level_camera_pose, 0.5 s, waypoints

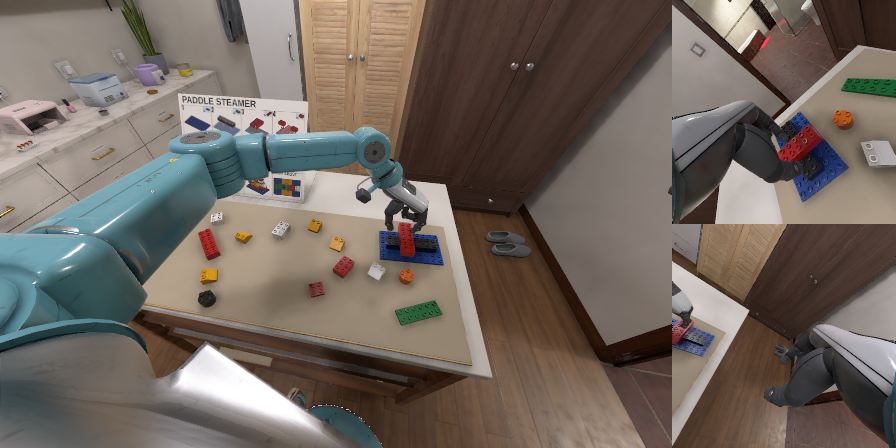R 373 151 174, 0 100 0, 45 0 89, 27, tips 15 18 124, 16 76 125, 6 44 74. L 163 408 370, -1 100 0, -99 -1 15, 24, tips 15 -20 124, 15 -74 126, 6 -44 65. Base. Head 27 47. Camera 496, 0 73 68, 100 0 0
R593538293500600500545500589027t500500500i500500500m500500500 L541602343499600500401499515024t500500500i500500500m500500500 B500500500 E500500

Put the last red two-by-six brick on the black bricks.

R593538294500600500545500589028 L510600343500600500406500534057t500523500i500477499m500500509 E499500
